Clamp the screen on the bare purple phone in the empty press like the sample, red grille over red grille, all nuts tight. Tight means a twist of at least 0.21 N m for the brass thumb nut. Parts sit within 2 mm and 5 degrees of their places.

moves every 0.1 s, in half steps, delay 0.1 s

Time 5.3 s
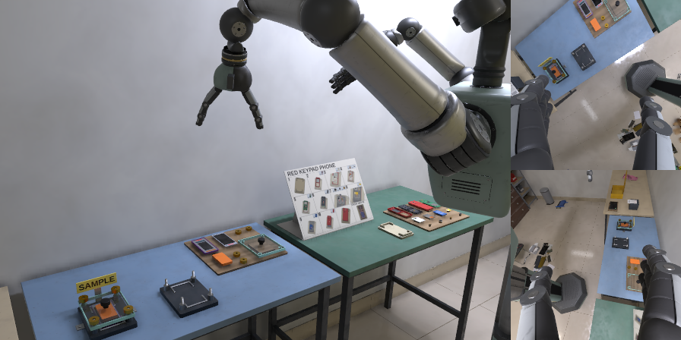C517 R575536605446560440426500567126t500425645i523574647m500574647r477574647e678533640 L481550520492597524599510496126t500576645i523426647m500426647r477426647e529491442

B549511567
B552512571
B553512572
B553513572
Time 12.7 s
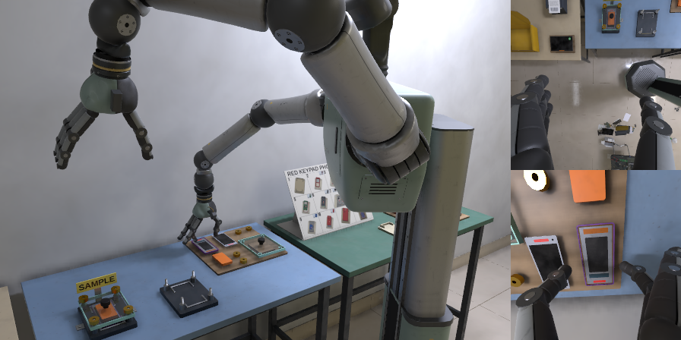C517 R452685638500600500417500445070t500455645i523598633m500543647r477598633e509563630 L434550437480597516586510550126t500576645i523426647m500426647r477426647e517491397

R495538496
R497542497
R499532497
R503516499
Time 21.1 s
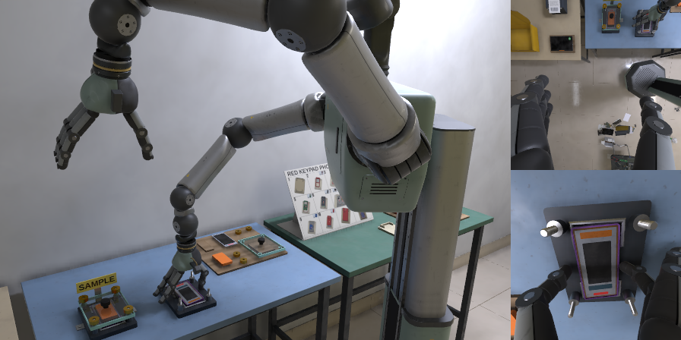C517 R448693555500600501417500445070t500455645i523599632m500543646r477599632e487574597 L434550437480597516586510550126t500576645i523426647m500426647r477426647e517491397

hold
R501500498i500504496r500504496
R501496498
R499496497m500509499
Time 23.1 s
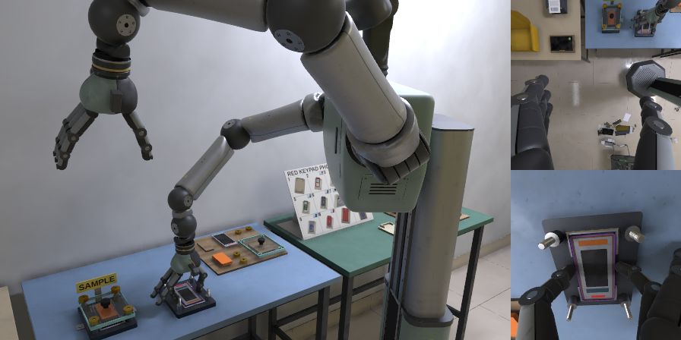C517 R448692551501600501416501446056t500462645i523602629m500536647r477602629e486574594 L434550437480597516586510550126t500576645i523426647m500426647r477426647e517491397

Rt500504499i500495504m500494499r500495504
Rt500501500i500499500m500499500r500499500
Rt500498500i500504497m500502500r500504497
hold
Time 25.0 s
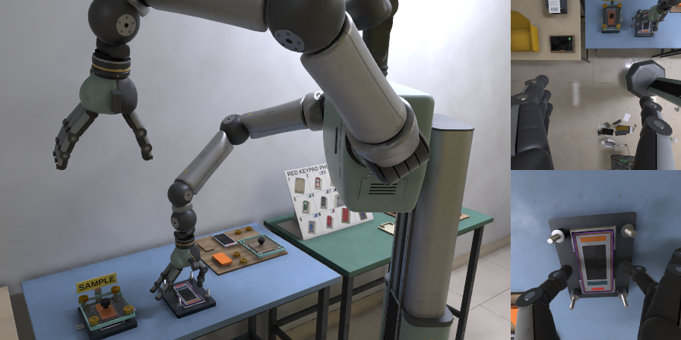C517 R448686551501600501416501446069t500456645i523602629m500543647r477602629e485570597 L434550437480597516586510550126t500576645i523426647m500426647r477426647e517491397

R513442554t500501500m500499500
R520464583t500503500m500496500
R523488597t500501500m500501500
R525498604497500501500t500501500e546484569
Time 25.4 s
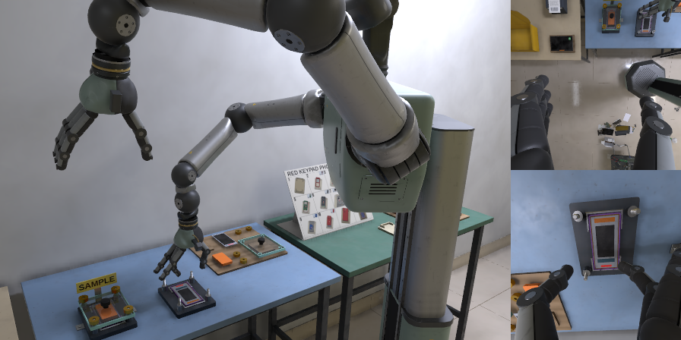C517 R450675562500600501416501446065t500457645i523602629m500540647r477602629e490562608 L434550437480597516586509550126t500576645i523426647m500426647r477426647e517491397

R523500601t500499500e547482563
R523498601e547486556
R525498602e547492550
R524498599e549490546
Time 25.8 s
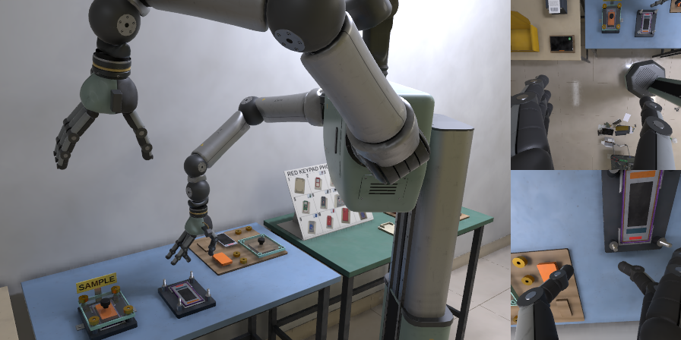C517 R455675584500600500416500446065t500458645i523602629m500541647r477602629e500559623 L434550437480597516586510550126t500576645i523426647m500426647r477426647e517491397

R524500599499498502500e546492541
R523498601e549492540
R523498601e547494535
R525498602e541496528
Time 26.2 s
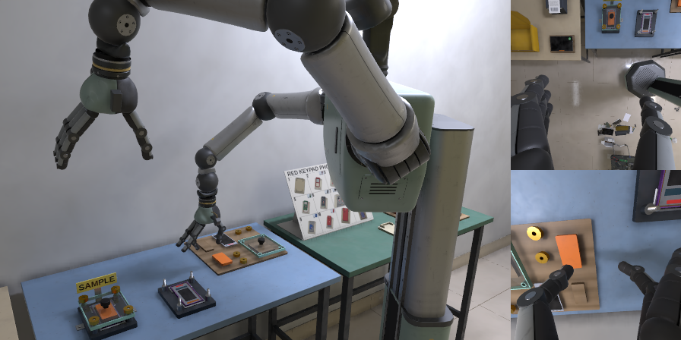C517 R459675606499600500416499445066t500457645i523602629m500541647r477602629e512557633 L434550437480597516586510550126t500576645i523426647m500426647r477426647e517491397

R524496599e538492523
R524498599e533496519
R524500599e528498515
R523500601499500502500e525500514
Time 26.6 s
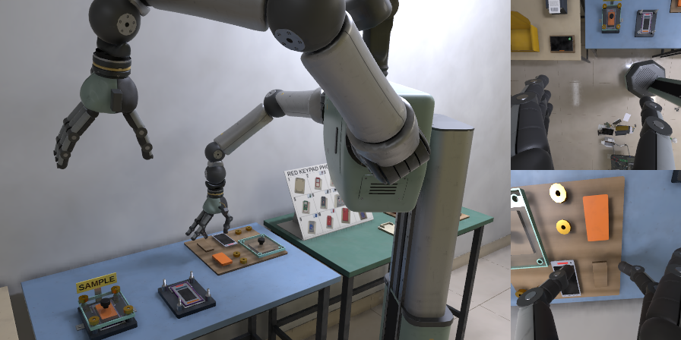C517 R464675628499600499416499445066t500457645i523602629m500541647r477602629e522555639 L434550437480597516586510550126t500576645i523426647m500426647r477426647e517491397

R522506594
R522528581
R514548563
R508554535
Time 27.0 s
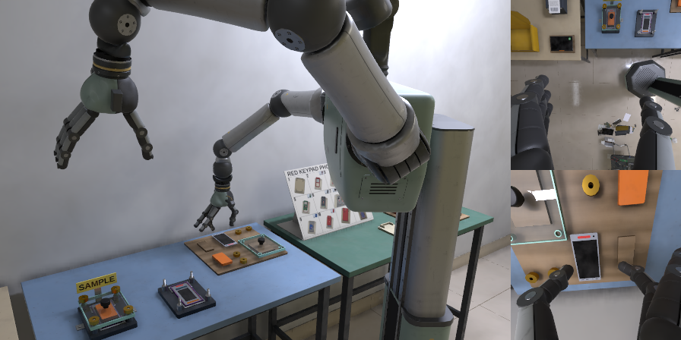C517 R468678648498600499416498445066t500457645i523602629m500541647r477602629e526556642 L434550437480597516586510550126t500576645i523426647m500426647r477426647e517491397

R502544511
R502524501499500502500
hold
hold
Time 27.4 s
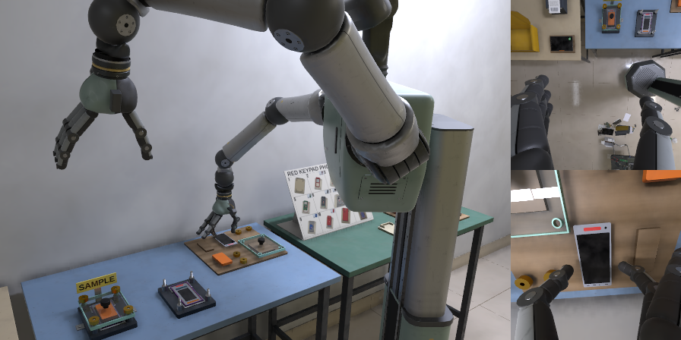C517 R469688653498600498417497445066t500457645i523602629m500541647r477602629e523562639 L433550437480597516586510550126t500576645i523426647m500426647r477426647e517491397

hold
hold
R501498498
hold
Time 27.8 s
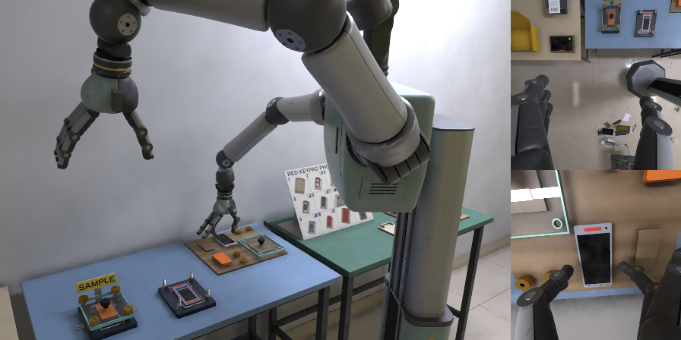C517 R469688654498600498416497445066t500457645i523602629m500541647r477602629e523562639 L434550437480597516586510550126t500576645i523426647m500426647r477426647e517491397

R501498496
hold
hold
hold
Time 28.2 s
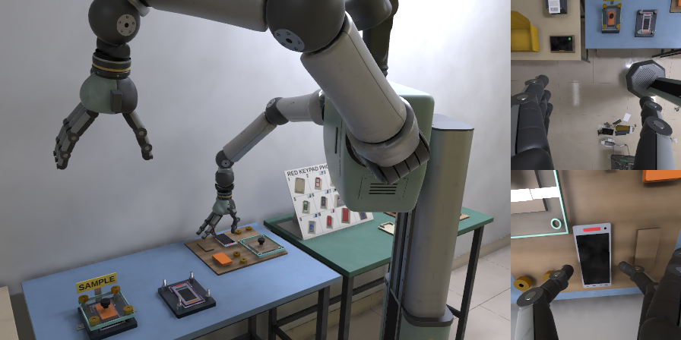C517 R469688653498600498416497445066t500457645i523602629m500541647r477602629e523562639 L434550437480597516586510550126t500576645i523426647m500426647r477426647e517491397

R501512498
R501528498502500501500
R503532497
R503524497
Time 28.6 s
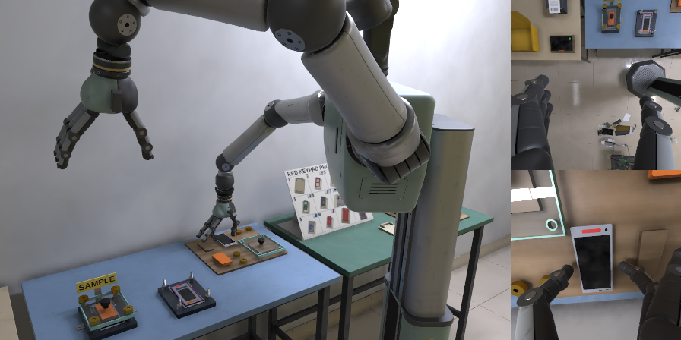C517 R469692653498600499416497445066t500457645i523602629m500541647r477602629e521564638 L434550437480597516586510550126t500576645i523426647m500426647r477426647e517491397

R503512497
hold
Rt500503500m500497500
Rt500507500m500493500
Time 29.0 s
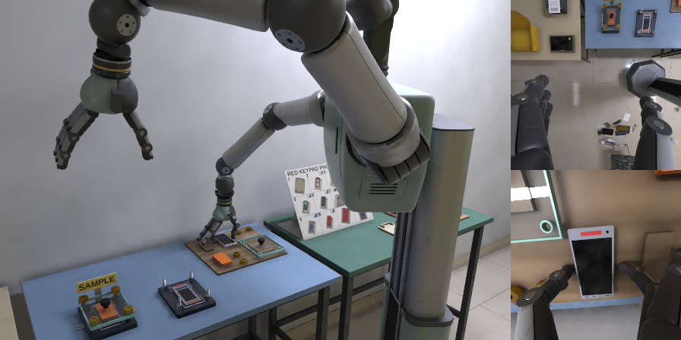C517 R469695653498600499416497445066t500457645i523602629m500541647r477602629e520566636 L434550437480597516586510550126t500576645i523426647m500426647r477426647e517491397

Rt500510500m500490500
Rt500502500m500498500
Rt500507500i500499501m500493499r500499501
Rt500510499i500495504m500488498r500495504
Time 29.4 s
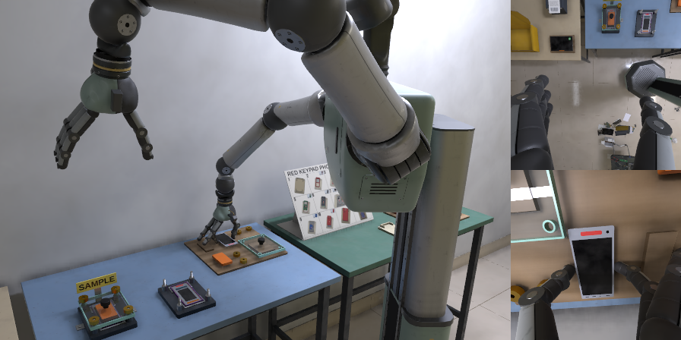C517 R470695653498600499416498445057t500460645i523602629m500534647r477602629e520566637 L434550437480597516586510550126t500576645i523426647m500426647r477426647e517491397

Rt500512498i500492507m500487497r500492507
Rt500513499m500489498
Ri500494505r500494505
Ri500494505r500494505
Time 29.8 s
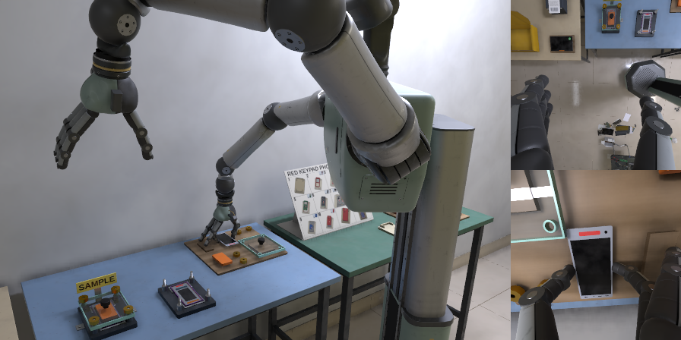C517 R470695654498600499416498445052t500461645i523596635m500530646r477596635e520566636 L434550437480597516586510550126t500576645i523426647m500426647r477426647e517491397

Rt500512498i500494504r500494504
R498492495m500489498
R498478495i500497502r500497502
R503456499500496500500i500496502r500496502
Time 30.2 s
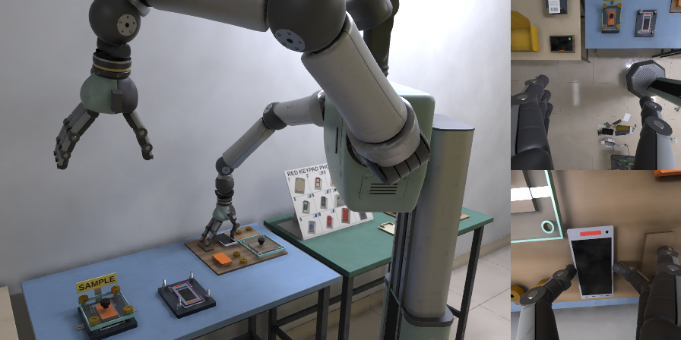C517 R469694653498600499417498445051t500463645i523589640m500532647r477589640e520566637 L434550437480597516586510550126t500576645i523426647m500426647r477426647e517491397

R503436499500490500500
R499428485500466500500
R495426464500432500500t500510499i500496502m500487497r500496502
R486444435500412500500i500495502r500495502
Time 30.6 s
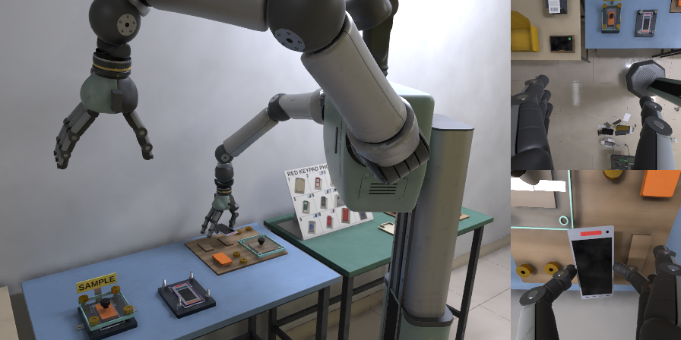C517 R469681651498600499429498430051t500463645i523585642m500532647r477585642e525559641 L434550437480597516586510550126t500576645i523426647m500426647r477426647e517491397

R480472411499412497500
R476492395501414498500i500496502r500496502e468504483
R475500392500416500500i500497502r500497502e461506479
R477500391500416500500e452500473
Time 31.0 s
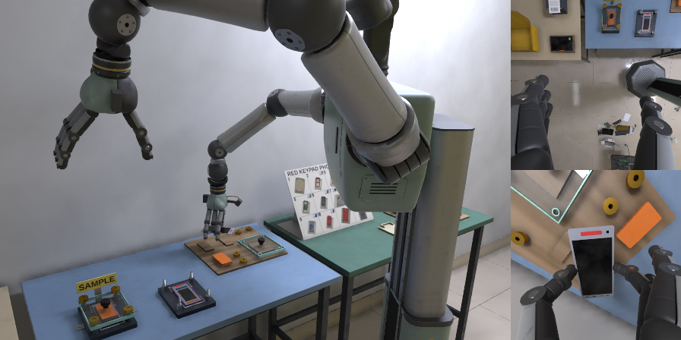C517 R464676632499600498487498401051t500463645i523580644m500532647r477580644e523555640 L434550437480597516586510550126t500576645i523426647m500426647r477426647e517491397

R476496395500416500500e444494466
R479496393498416499500e443502463
R477498391498416499500e443510459
R477500393500416500500
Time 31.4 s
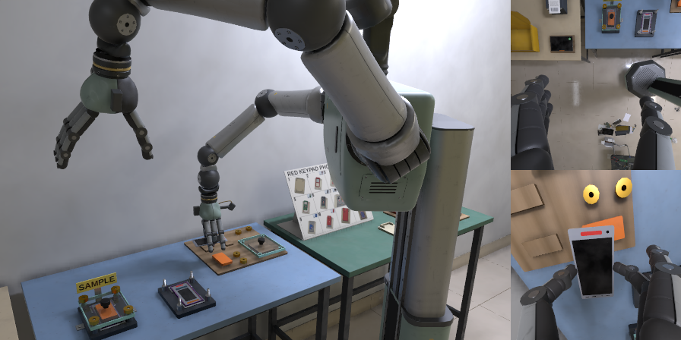C517 R459676609501600498548498412051t500463645i523578646m500532647r477578646e513555634 L434550437480597516586510550126t500576645i523426647m500426647r477426647e517491397

R475498392499416502500
R477498393499416502500
R477496393500416500500e441510437
R477496391500416500500e441512430
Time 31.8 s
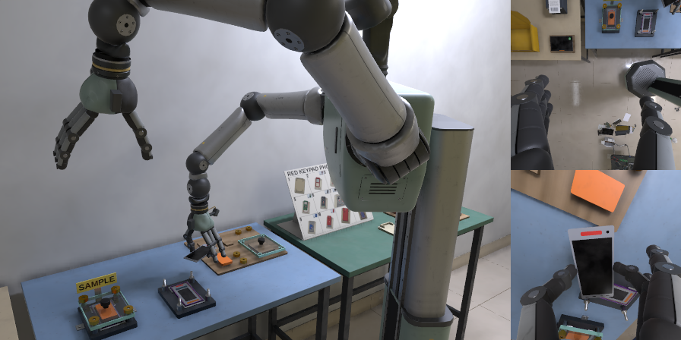C517 R453676586501600498591498458051t500463645i523578646m500532647r477578646e501556624 L434550437480597516586510550126t500576645i523426647m500426647r477426647e517491397

R477498393499416502500
R477502399499416502500
R479510404500416500500
R484526423500426500500
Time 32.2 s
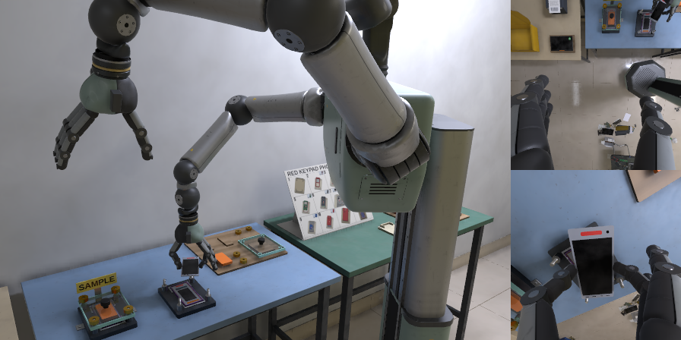C517 R448676563501600499598499520051t500463645i523578646m500532647r477578646e489557608 L434550437480597516586510550126t500576645i523426647m500426647r477426647e517491397

R490544453498450499500
R499554480498472499500
R502552494499488502500
R504538501
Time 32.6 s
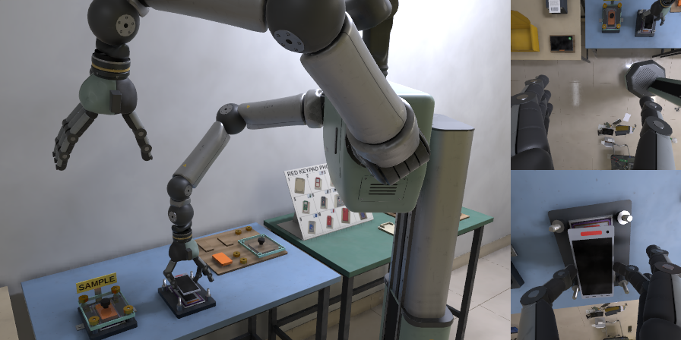C517 R446686554502600499586498551051t500463645i523578646m500532647r477578646e483562595 L434550437480597516586509550126t500576645i523426647m500426647r477426647e517491397

hold
R502502501
hold
hold
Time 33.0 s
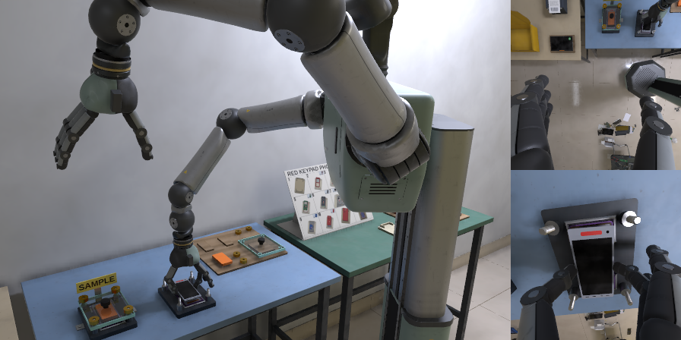C517 R446690554502600499586499551051t500463645i523578646m500532647r477578646e483565593 L434550437480597516586510550126t500576645i523426647m500426647r477426647e517491397

hold
hold
R503498503
hold
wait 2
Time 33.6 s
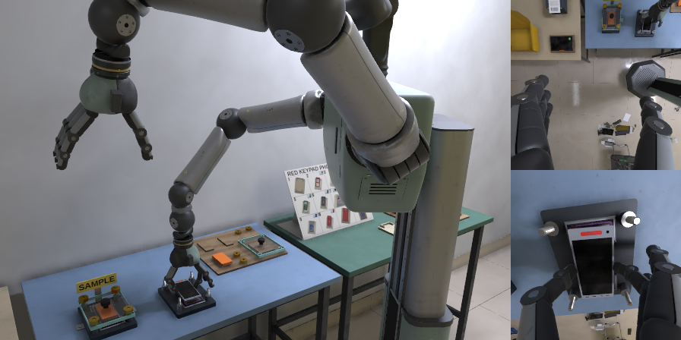C517 R446690554502600499586499551051t500463645i523578646m500532647r477578646e483565594 L434550437480597516586510550126t500576645i523426647m500426647r477426647e517491397

R502502501501496498500
R503508503501492498500
R504510501e502516494
R502508501e503518497
Re501512496
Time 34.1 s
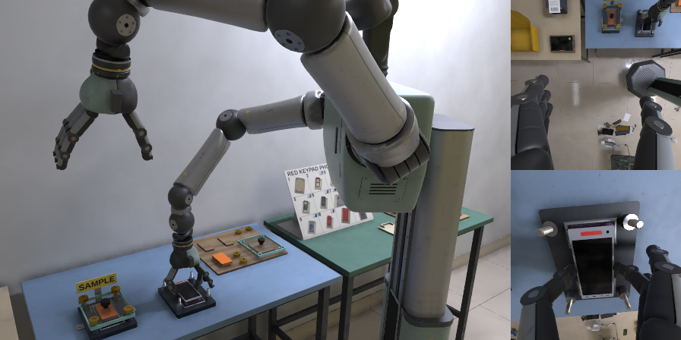C517 R446691554502600500584498554051t500463645i523578646m500532647r477578646e483567593 L434550437480597516586510550126t500576645i523426647m500426647r477426647e517491397

hold
R504498501
hold
hold
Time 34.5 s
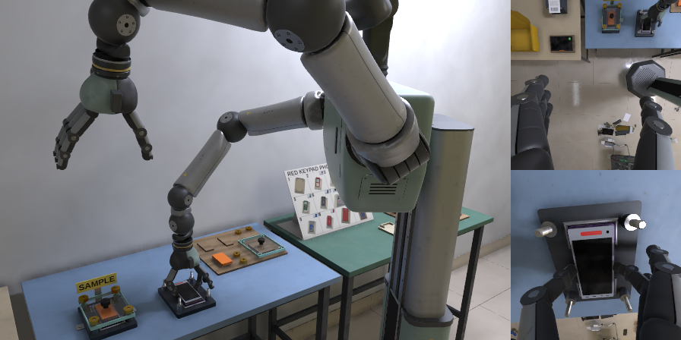C517 R446692554502600500584498554051t500463645i523578646m500532647r477578646e483568593 L434550437480597516586510550126t500576645i523426647m500426647r477426647e517491397

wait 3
Rt500507499i500501499m500490498r500501499
Rt500502500i500500499m500496500r500500499
Rt500499500i500500501m500501500r500500501
Ri500500501r500500501
Rt500499500m500501500
Rt500499500i500499500r500499500
Rt500497500m500503500
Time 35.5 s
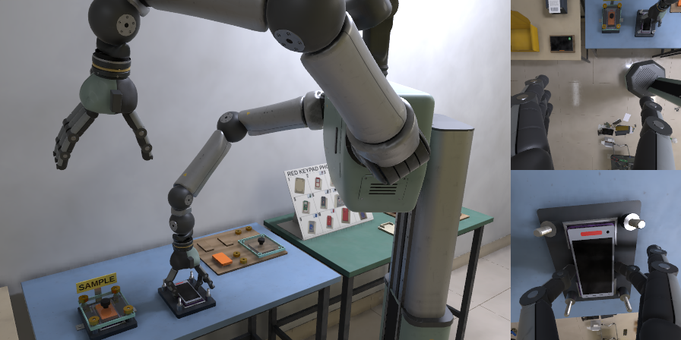C517 R447692554502600500584498554055t500462645i523579646m500534647r477579646e483568593 L434550437480597516586510550126t500576645i523426647m500426647r477426647e517491397

Rt500493500i500507496m500508500r500507496
Ri500515491m500507500r500515491
R503498499t500496500i500515491r500515491
Rt500499500i500512492r500512492
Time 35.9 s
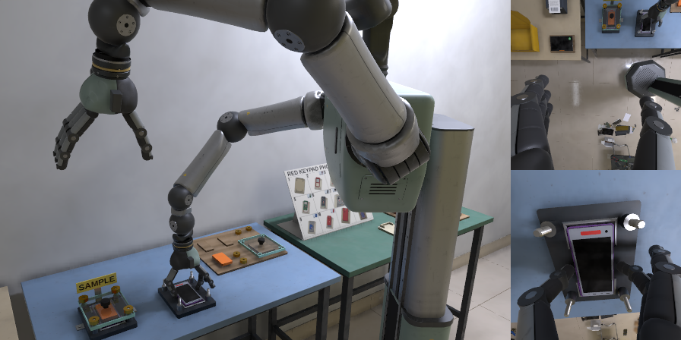C517 R447692554502600500584498554064t500458645i523584643m500540647r477584643e483568593 L434550437480597516586510550126t500576645i523426647m500426647r477426647e517491397

Rt500501500i500511492r500511492
Ri500510492r500510492
hold
hold
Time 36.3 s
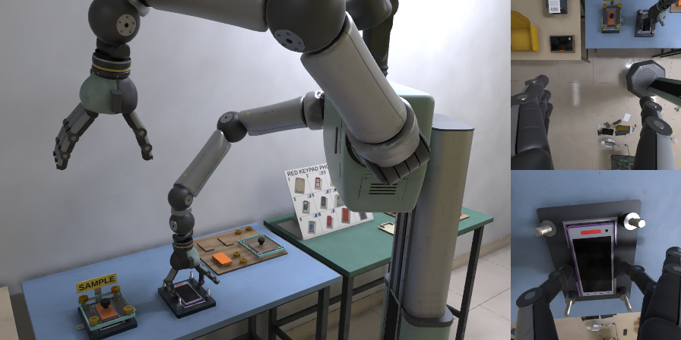C517 R447692554502600500584498554067t500456645i523599633m500541647r477599633e483568593 L434550437480597516586510550126t500576645i523426647m500426647r477426647e517491397

R507498492i500502498r500502498
R513498483499500502500
R514498480
R513498482501500503500i500503497r500503497
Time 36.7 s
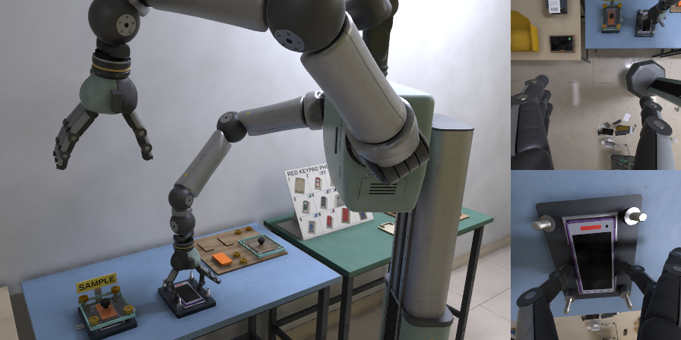C517 R448692552502600500584499554066t500457645i523601631m500541647r477601631e483568593 L434550437480597516586510550126t500576645i523426647m500426647r477426647e517491397

R513498482i500503497r500503497
R513498482499500502500
R509498488
hold
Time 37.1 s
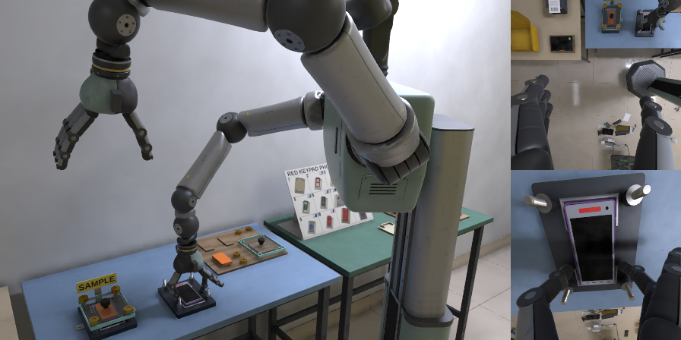C517 R450692548501600500584500554066t500457645i523601631m500541647r477601631e483568592 L434550437480597516586510550126t500576645i523426647m500426647r477426647e517491397

hold
Rt500502500i500502498m500498500r500502498
Rt500505500m500495500
hold
Rt500505500m500495500
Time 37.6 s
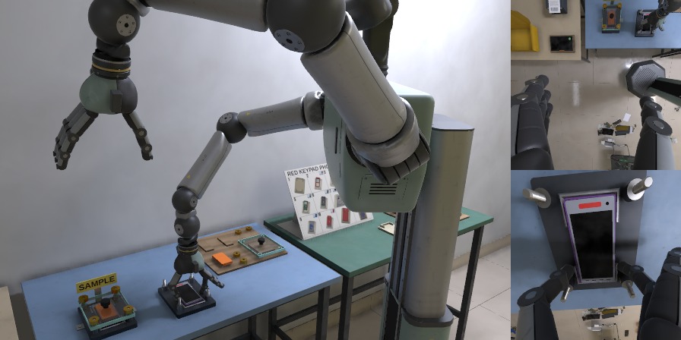C517 R450692548500600500584500554062t500459645i523600632m500539647r477600632e483568592 L434550437480597516586510550126t500576645i523426647m500426647r477426647e517491397

Rt500505500m500495500
Rt500505500m500495500
Rt500501500m500498500
Rt500504499i500502498m500493498r500502498
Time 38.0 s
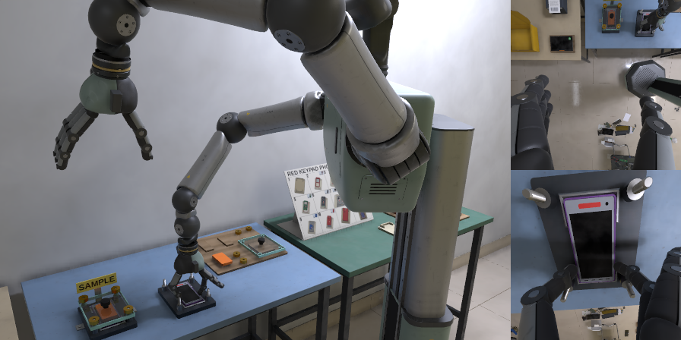C517 R450692548500600500584500554052t500464645i523600632m500534647r477600632e483568592 L434550437480597516586510550126t500576645i523426647m500426647r477426647e517491397

Rt500506499i500498502m500490498r500498502
Ri500496504r500496503
R502500501t500506499i500495504m500493499r500495504
Rt500503500i500496503m500496500r500496503
